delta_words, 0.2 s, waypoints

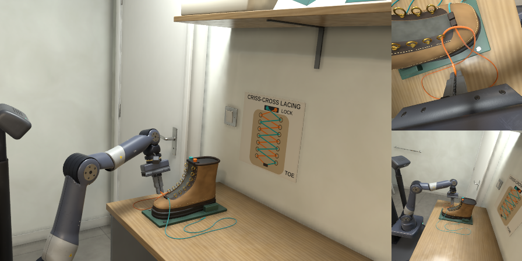R -114 576 1446, 24 96 -16, -84 13 -53, 3. Base. Camera 642, 1 21 98, 100 -6 0

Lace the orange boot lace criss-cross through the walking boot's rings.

R left 12 down 16 away 17 tipaway 5 ccw 1 tipleft 9 close 3 B500500500
